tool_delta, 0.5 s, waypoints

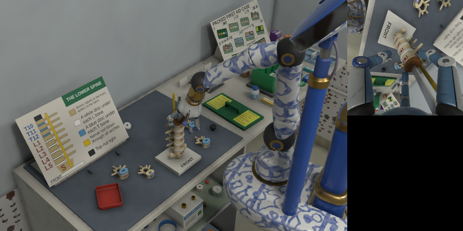R 29 1086 1359, -25 94 25, -68 -35 64, 66, tips 0 -41 146, 35 21 146, -35 21 146. Base. Camera 2102, 0 61 79, 100 1 0

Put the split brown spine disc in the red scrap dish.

R500500500500500500488t500507500i495497500m506497500 B500500500
